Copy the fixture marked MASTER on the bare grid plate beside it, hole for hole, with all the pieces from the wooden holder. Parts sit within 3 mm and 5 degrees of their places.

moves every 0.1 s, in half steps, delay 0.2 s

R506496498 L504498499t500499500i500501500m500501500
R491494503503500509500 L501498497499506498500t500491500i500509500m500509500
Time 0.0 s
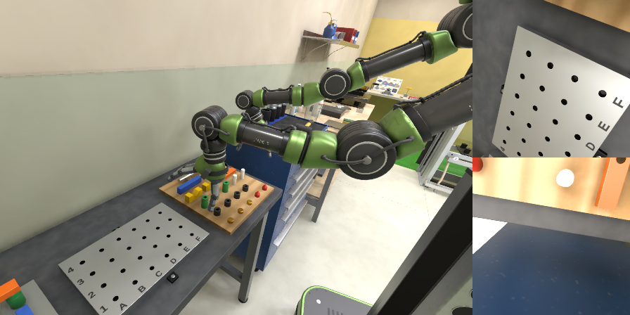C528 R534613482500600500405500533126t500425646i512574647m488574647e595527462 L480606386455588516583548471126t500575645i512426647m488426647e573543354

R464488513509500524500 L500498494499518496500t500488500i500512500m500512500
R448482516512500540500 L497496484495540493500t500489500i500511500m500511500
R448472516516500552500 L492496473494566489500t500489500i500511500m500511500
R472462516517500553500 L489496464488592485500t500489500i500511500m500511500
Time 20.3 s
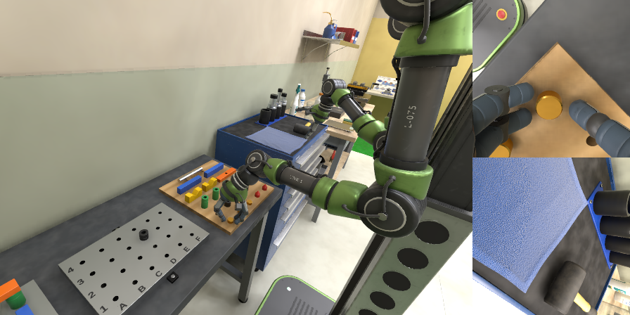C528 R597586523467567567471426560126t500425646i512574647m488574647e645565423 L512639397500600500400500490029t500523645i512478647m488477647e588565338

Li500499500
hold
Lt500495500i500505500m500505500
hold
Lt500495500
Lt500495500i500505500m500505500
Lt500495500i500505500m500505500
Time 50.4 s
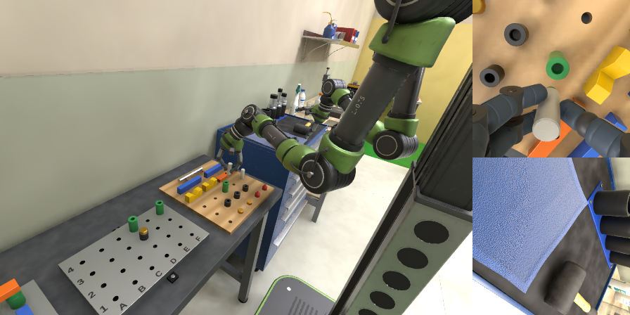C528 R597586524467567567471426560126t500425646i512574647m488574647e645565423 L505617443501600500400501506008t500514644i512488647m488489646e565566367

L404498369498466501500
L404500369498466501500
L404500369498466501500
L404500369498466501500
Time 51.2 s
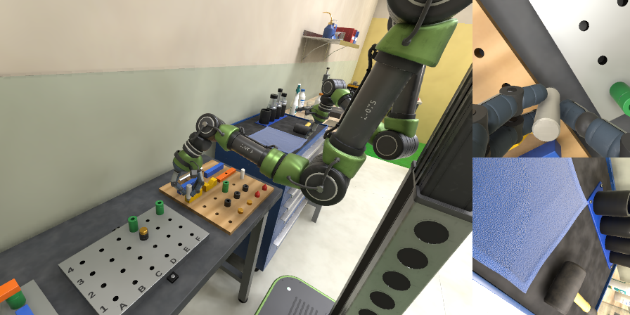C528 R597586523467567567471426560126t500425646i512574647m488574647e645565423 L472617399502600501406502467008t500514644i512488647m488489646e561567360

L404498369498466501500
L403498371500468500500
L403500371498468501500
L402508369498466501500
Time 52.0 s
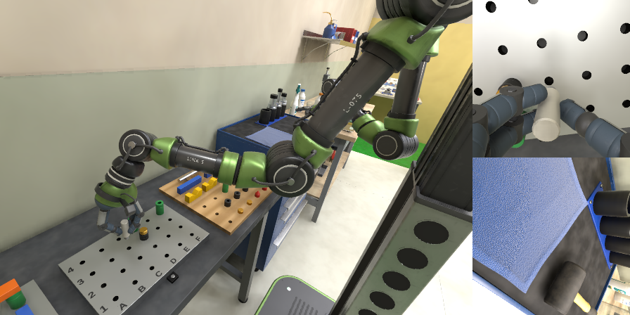C528 R597586523467567567471426560126t500425646i512574647m488574647e645565423 L438619355503600502426504433008t500514644i512488647m488489646e536560357

L462530448498486501500
L482516473
L492504490
hold
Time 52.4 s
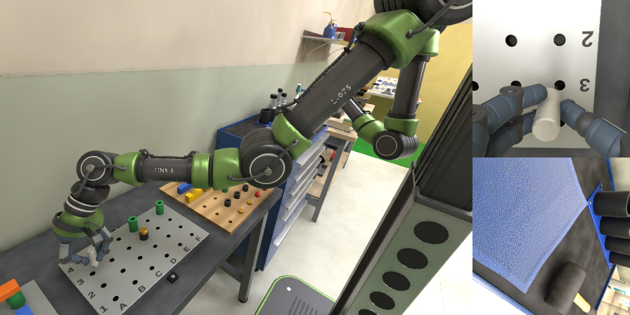C528 R596586523467567567471426560126t500425646i512574647m488574647e645565423 L427627340503600503436504423008t500514644i512488647m488489646e522553353

hold
hold
hold
hold
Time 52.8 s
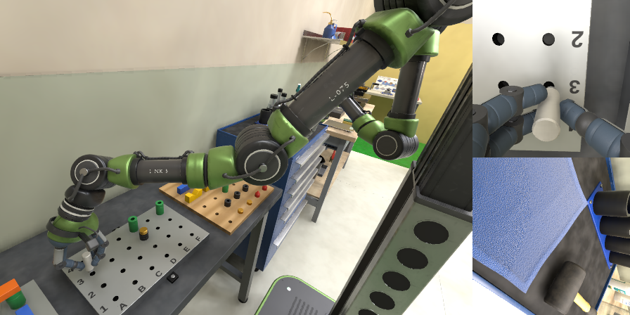C528 R597586523467567567471426560126t500425646i512574647m488574647e645564423 L426628338502600502437503423008t500514644i512488647m488489646e520551352

hold
L503496503
hold
hold
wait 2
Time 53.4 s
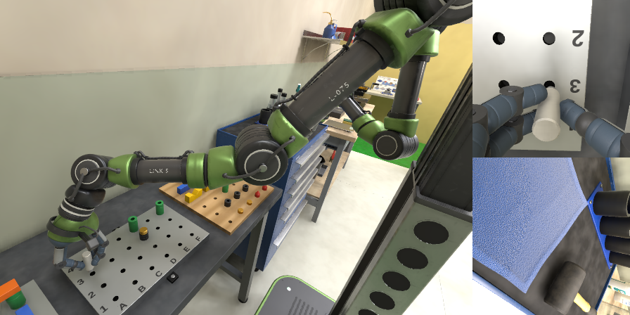C528 R597586523467567567471426560126t500425646i512574647m488574647e645565423 L426628339502600502437503423008t500514644i512488647m488489646e520551353

L504500501
L506504500
L507508502
L504510501
L503512501
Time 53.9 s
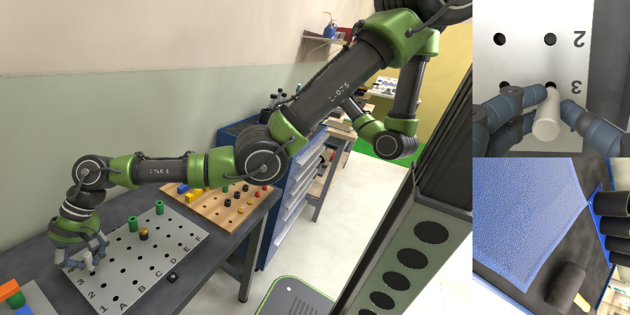C528 R597586523467567567471426560126t500425646i512574647m488574647e645565423 L426629339502600502437503423008t500514644i512488647m488489646e520552353

L502512499
L503512501
L503512501
L503514501
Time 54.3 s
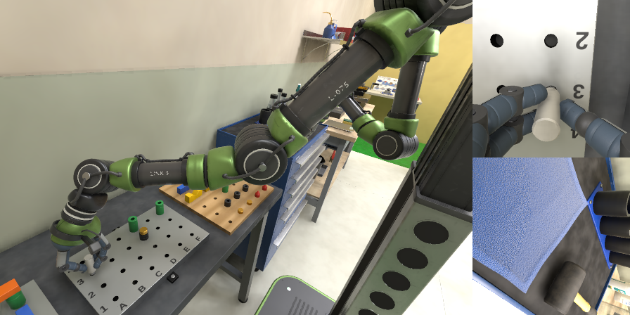C528 R597586523467567567471426560126t500425646i512574647m488574647e645565423 L426631339502600502437503423008t500514644i512488647m488489646e520551353

L504512501
L502508499
hold
L502498499
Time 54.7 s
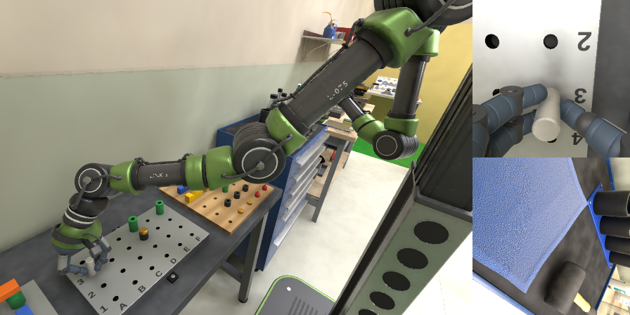C528 R597586523467567567471426560126t500425646i512574647m488574647e645565423 L426634339502600502437503423008t500514644i512488647m488489646e519551353

hold
hold
Lt500496499i500504499m500503499
L503496501t500500501i500501500m500501500
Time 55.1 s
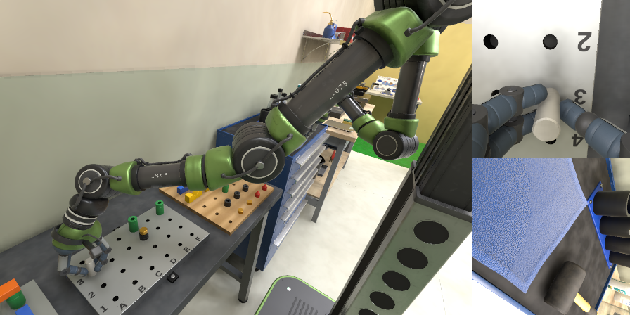C528 R597586523467567567471426560126t500425646i512574647m488574647e645564423 L426634339502600502437503423008t500514644i512488647m488489646e518550353

L504494501t500502500i500498500m500498500
L504492501t500503500i500497500m500497500
L502484499t500503499i500496499m500496499
L503472501t500508500i500491500m500491500
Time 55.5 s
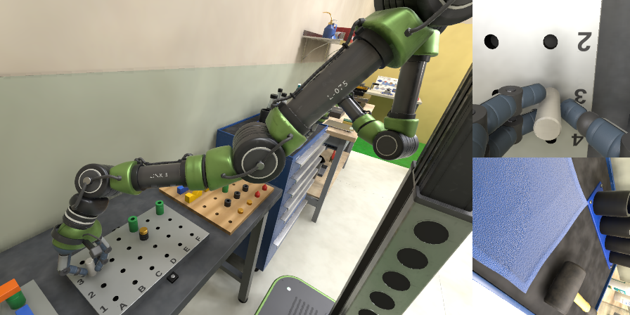C528 R597586523467567567471426560126t500425646i512574647m488574647e645564423 L426634339502600502437503423011t500516645i512487647m488488646e518550353

L503452503t500506500
L508436510501502502500
L517436530500510500500i500498500
L529450558500518500500m500498500
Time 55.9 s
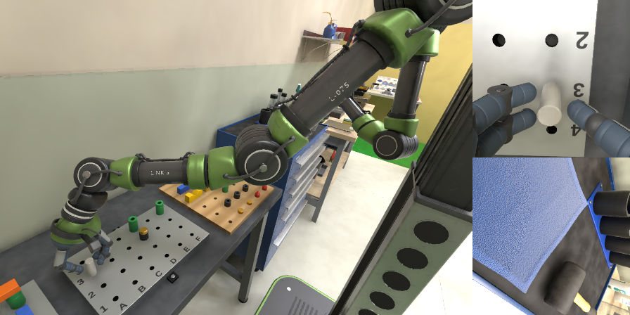C528 R597586523467567567471426560126t500425646i512574647m488574647e645565423 L426628339502600502437503423026t500522645i512479647m488480646e520552353

L546470592500528500500
L558486620500536500500t500501501
L569494639500544500500
L571498647498546501500
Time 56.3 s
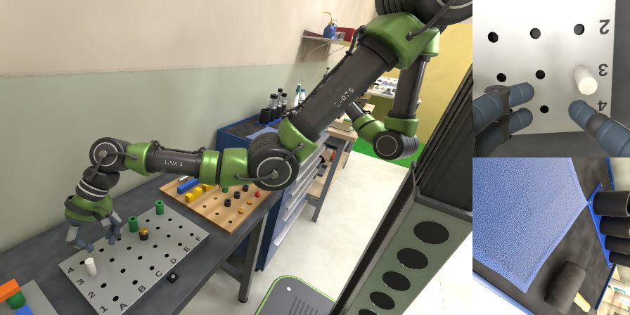C528 R597586523467567567471426560126t500425646i512574647m488574647e645565423 L431621350502600502428503430028t500523645i512478647m488478646e527556355

L573498650500548500500
L573498650500546500500
L573498650503546501500
L572500648503546501500
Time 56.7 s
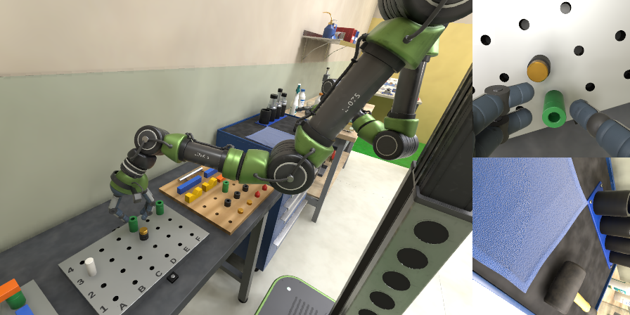C528 R597586523467567567471426560126t500425646i512574647m488574647e645565423 L443620375502600500412502452029t500524646i512478647m488477646e540562361

L573500650502548499500
L573498650500548500500
L573498650500548500500
L573500650503546501500
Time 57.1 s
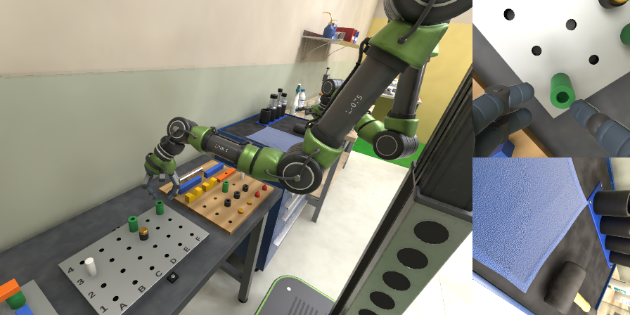C528 R597586523467567567471426560126t500425646i512574647m488574647e645565423 L456620401502600500402502479029t500524646i512478647m488477646e549564365

L573500650503546501500
L573498650503546501500
L573498650502548499500
L572498648502548499500
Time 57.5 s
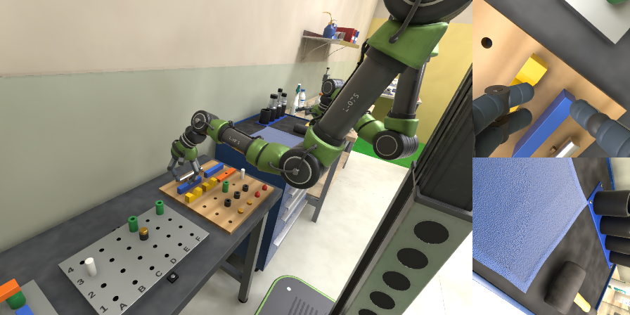C528 R597586523467567567471426560126t500425646i512574647m488574647e645565423 L468620427501600499400501506029t500524646i512478647m488477646e552564370

L570504649502548499500
L571512647502546499500
L566524638503542501500
L558534621503538501500
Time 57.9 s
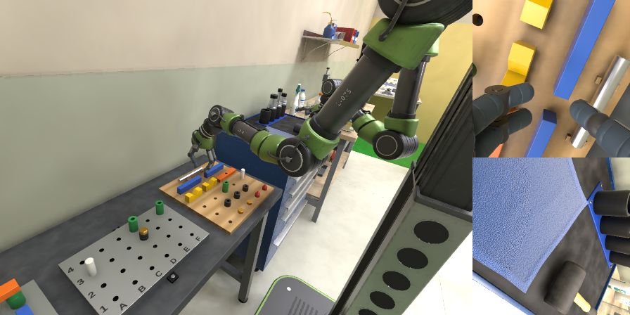C528 R597586523467567567471426560126t500425646i512574647m488574647e645565423 L480621453500600499406501534029t500524646i512478647m488477646e551562379

L545534590503528501500
L530526559502520499500
L516514528
L506506511
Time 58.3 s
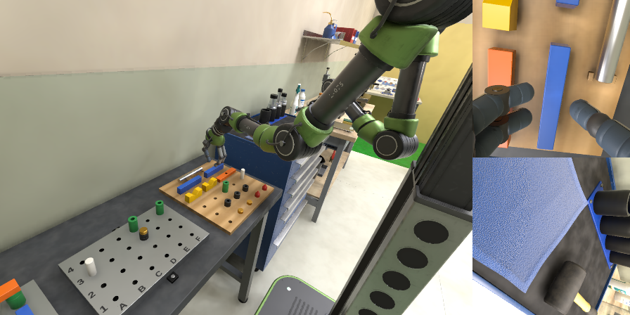C528 R597586524467567567471426560126t500425646i512574647m488574647e645565423 L490626473500600499415500553029t500524646i512478647m488477646e550557390

hold
hold
hold
hold
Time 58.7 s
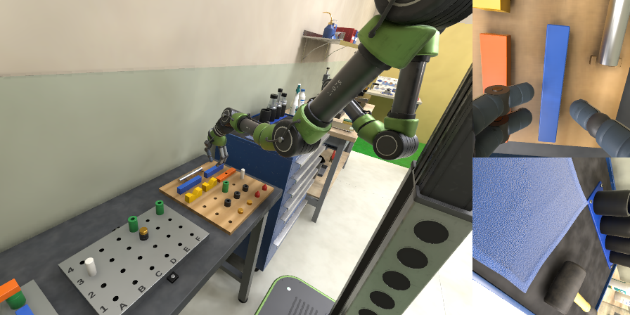C528 R597586523467567567471426560126t500425646i512574647m488574647e645564423 L491628475500600500417500556029t500524646i512478647m488477646e549556393

hold
L501500496
hold
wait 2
L501508496
